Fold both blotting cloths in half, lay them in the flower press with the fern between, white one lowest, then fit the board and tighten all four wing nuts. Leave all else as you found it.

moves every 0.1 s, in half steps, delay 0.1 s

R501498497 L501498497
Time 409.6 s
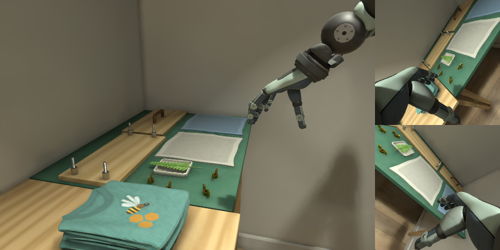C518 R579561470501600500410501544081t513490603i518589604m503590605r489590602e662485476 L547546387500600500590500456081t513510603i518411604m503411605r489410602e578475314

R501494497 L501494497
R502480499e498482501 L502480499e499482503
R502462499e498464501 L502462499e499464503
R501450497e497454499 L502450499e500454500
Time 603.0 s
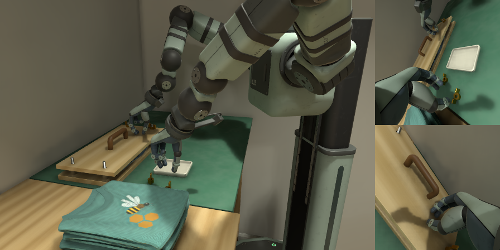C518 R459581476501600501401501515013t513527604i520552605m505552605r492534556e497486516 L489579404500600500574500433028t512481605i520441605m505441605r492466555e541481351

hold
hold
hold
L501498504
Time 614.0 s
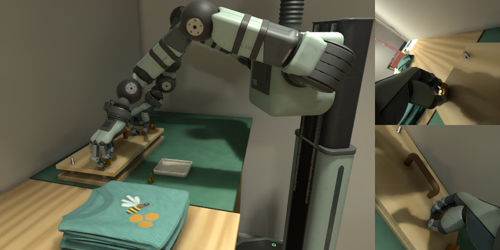C518 R459582476501600500401501514010t512528604i520551605m505549604r492534554e496487517 L444582413497600499549502587012t512475605i521450606m505451605r491463547e507493419

Rt502505499 Lt501505500i499496500m500495500
Rt502503499m500501500r500500498 Lt501506500i500490499m500491500r500501504
Rt502501500i500501501m500502501r500500498 Lt501508499i500486498m500489500r500503505
Rr500501498 Lt500509499i500488499m501489500r500502505
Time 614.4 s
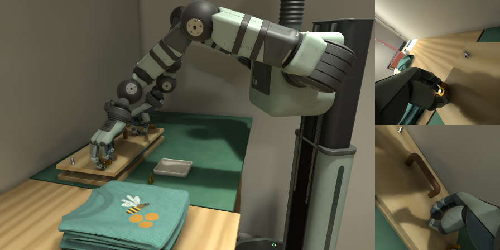C518 R459583476502600500401501514008t511529603i520549604m505549604r492534552e496487517 L444582413497600499549502587025t512480605i520441605m505442605r492465550e507493419

Rt502504499i500501500m500500501 Lm501492500r500501504
Rt502503500 Lr500500504
Rt502502500m500501500 Lm500498500
Ri500501501m500501500
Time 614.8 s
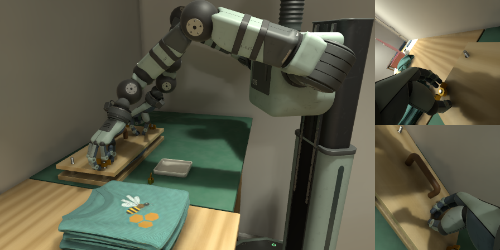C518 R459583476501600500401501514009t511528603i520550604m505550605r492535550e496487517 L444582413497600499549502587039t512486604i520434605m505435605r492466555e507493419

Rt502503500 L499498492
Rt502505499m500499499 L500494475501502496500
Rt502504499m500499500 L501492464502506493500
Rt502503500 L501494464501506497500
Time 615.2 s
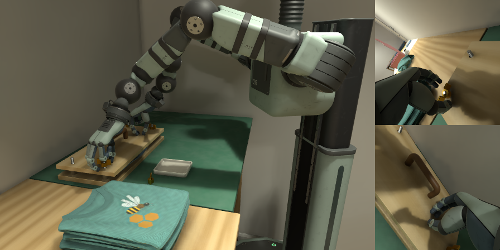C518 R459582476501600500401501514009t511528604i519549605m505550604r492535550e496487516 L444581409500600500551500586040t512487604i520434605m505435605r492466555e507491415

Rt502502500i500502500m500501501 L496498470500506500500
Rt502501500r500500501 L488500470500506500500
Rt501500500 L477500476500506500500t499496500
Ri500502501r500500502 L466500486500506500500t499494500
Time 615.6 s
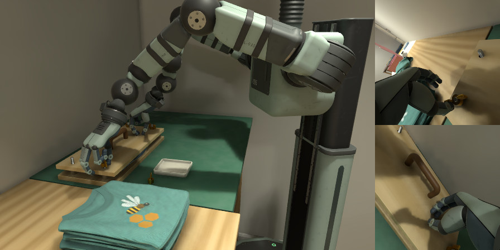C518 R459583476501600500401501514008t512529603i519550604m505550604r492535551e496487516 L442581404500600500555500584044t512491604i520434605m505435605r492466555e507490411

R503518503t501502500i500501500 L462500500500506500500t500493500
Rt502505499i500499500m500499499r500500499 L464498518500506500500t501492500
Rr500500498 L476500531500506500500t503493500
Rt502506499m500498499 L490500539501506502500
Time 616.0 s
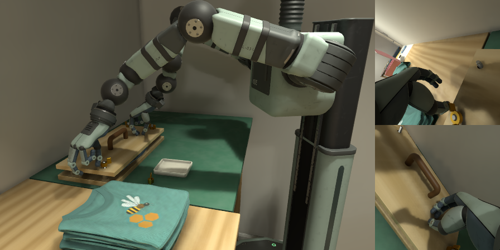C518 R459583476501600500401501514008t511529603i519550604m505550604r492535551e496487516 L436580406500600500558499581037t510484604i520434605m505435605r492466555e506495414

Rt502507499i500498500r500500498 L504502539500506500500t504499500
Rr500500498 L517502532500506500500t504502500
Rt502505499i500499500 L525504524500506500500t504504501
Rt502503499i500501500m500501501r500501499 L529504512500506500500t503506501
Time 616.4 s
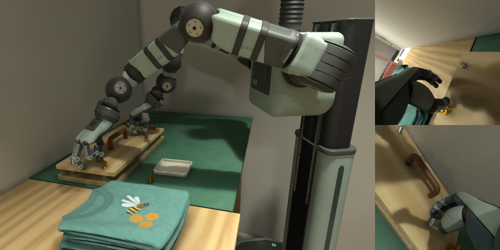C518 R459583476501600500401501514006t511530603i519549604m505548603r492535549e496487516 L438580412500600500562500578033t514480604i520434605m505435605r492466555e507493416

Rt502501500m500502501 L531504498499506498500t502508501
Rt501500500r500500501 L528502489500506500500t500508500e504480473
Ri500502501m500502501r500499502 L521502480500506500500t497508500e501486472
Rt501499501r500499503 L513500470498506501500e501488472
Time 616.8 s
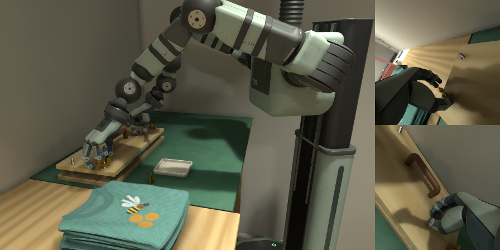C518 R459583476501600500401501514007t511529603i519549604m505550604r492535549e496487517 L443581411500600501566500575039t518487604i520434605m505435605r492466555e508488412

Rt502501500m500501500 L502500468498506501500t494504500
Rt502502500i500502500 L491500467500506500500
Rt501501500 L478500471500506500500t493499500
L468500479500506500500t494496500
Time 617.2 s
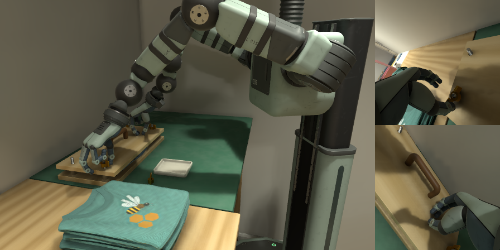C518 R459583476501600500401501514008t512530603i519550604m505551604r492534551e496487517 L442581405500600500569500572047t514494605i520434605m505435605r492466555e508488407

Rt502504500i500499501m500498500r500500499 L463500491500506500500t496494500
Rt502508498i500497500m500496499r500501498 L463498508500506500500t498492500
Rt502510497r500500498 L470498523498506501500t501491500
Rt502506498i500499499m500499499r500500498 L480500534500506500500t503491500
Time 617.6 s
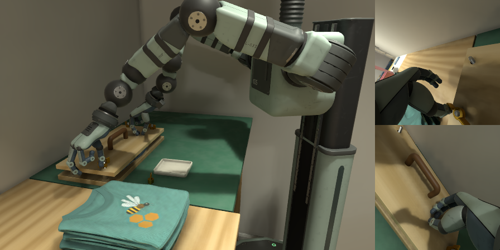C518 R458583476500600500401500515000t513535602i519547603m505548604r492535550e496487516 L435581406500600500572500569043t506490604i520434605m505435605r492466555e507491409

Rt500499501i500502501m500501501r500501498 L496500539500506500500t506492500
R509516501t500489504i501507503m500506503r500499506 L512500538500506500500t507496500
R509518501t499487504i501508503m500507503r500498506 L525500530500506500500t507499500
Rt499485504i502510503m500508503 L532500519500506500500t506503500
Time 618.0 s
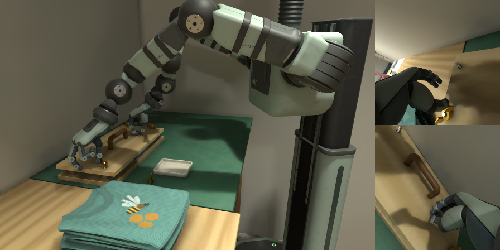C518 R458583476500600500401500515000t513536602i519546603m505548604r492534553e496487516 L436581412500600500575500566032t511479604i520434605m505435605r492466555e507491412

Rt499484504i502510503m501508503r500500502 L532502506500504500500t504505501
Rt499483504i502511503m501508503r500501501 L530504494500504500500t502508501
Rt499482503i502511503m501508503 L526504483500506500500t500509501
Rt499482503 L519504475500506500500t498509501
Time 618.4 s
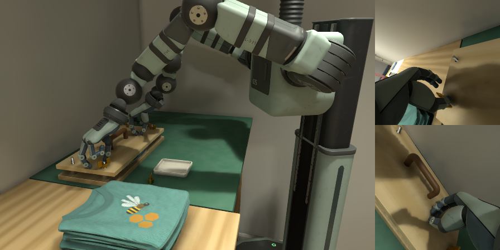C518 R458583476500600500401500515007t513531603i520550605m505552605r492534555e496487516 L442581412500600500578500563036t518483604i520434605m505435605r492466555e509486409

Rt499482503i502510503 L509502470500506500500t496507500
R507520502 L498500467499506498500t494506500
Rt499485502m500505502 L486500469499506498500t493503500
R507520502 L473500475500506500500t493499500
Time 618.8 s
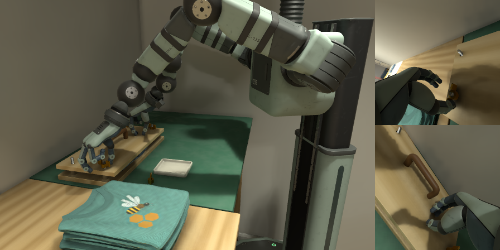C518 R458582476500600500401500515017t513524605i520553606m506555606r492534555e496486516 L442581407500600500581500559046t516493605i520434605m505435605r492466555e509485405

Ri501508501m500502501 L468500485500506500500t494496500
R505520503t499490501 L464500499500506500500t495493500
Rt499493501m500501501 L465500516500506500500t498491500
Rt500495501i501505501m500500501 L476500529500506500500t500491500
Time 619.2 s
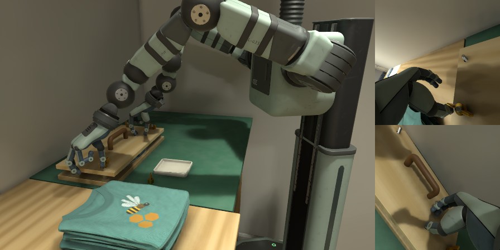C518 R458582476501600500401500515023t512520605i520555606m505555606r492534555e496486516 L435581407501600500583499555044t507491604i520434605m505434605r492466555e507489405

R505518503t500497501 L489500537501506502500t503491500
Rt500498500i501503500 L504500539501506502500t505493500
Rt500499500m500499500 L518500534500506500500t507495500
Rt500501500i500502500 L528502527500506500500t507499500
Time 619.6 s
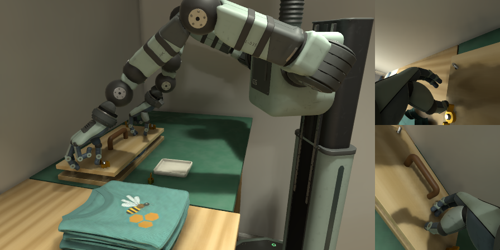C518 R458582476501600500401501515023t512519605i521556606m505554606r492534555e496486516 L435581412500600500585500552034t508481604i520434605m505435605r492466555e508489409

Rt500503500i499500500m500499500 L532502515500506500500t507503500
Rt501504500m500498500 L534504500499506498500t506506501
Rt501505500i500498500 L528504489499506498500t504509501
Rt501506499i500497499m500498499 L521504480500506500500t501511501
